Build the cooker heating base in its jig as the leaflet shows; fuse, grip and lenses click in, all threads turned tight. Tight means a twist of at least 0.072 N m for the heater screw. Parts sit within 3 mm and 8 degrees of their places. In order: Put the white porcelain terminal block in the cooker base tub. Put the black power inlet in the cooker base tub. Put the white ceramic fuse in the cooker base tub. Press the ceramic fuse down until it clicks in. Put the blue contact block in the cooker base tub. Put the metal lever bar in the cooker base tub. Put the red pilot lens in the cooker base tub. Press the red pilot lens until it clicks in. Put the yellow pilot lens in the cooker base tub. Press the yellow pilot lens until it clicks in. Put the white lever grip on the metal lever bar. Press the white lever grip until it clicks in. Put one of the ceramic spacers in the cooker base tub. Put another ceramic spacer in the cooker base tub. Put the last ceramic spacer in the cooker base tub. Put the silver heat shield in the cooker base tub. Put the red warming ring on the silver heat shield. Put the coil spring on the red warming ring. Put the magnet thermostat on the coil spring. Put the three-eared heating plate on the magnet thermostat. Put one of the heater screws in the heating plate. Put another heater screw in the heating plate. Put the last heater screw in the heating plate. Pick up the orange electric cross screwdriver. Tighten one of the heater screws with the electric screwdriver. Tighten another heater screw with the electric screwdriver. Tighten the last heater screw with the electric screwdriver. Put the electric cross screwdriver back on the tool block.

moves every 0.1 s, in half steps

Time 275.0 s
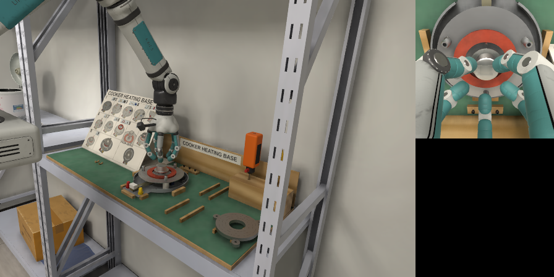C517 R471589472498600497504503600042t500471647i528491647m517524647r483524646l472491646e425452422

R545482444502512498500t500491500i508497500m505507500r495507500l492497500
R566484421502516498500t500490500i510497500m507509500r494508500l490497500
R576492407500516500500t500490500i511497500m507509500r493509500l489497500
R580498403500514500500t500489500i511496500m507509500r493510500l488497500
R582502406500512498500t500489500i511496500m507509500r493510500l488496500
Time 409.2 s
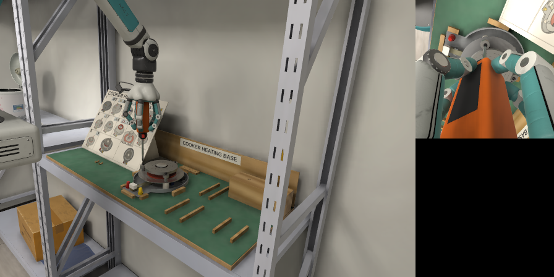C517 R453564476498600498595502531041t500472646i525490646m517523645r481522645l475490646e408438411

hold
R510474490
R523454479500498500500
R554456456500496500500
R581478435500496500500
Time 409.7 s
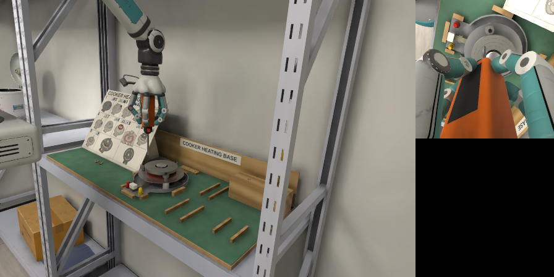C517 R461557470499600498595502533041t500472646i525490646m517523645r481522645l475490646e408436407

R587502432500496500500
R577518441500496500500
R554526458
R531526471
R513516485
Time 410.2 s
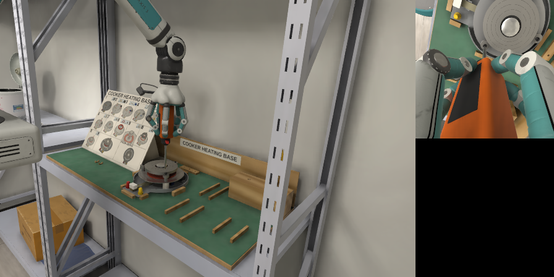C517 R476563458498600498594502535041t500472646i525490646m517523645r481522645l475490646e416438405

hold
hold
hold
hold
R502500498
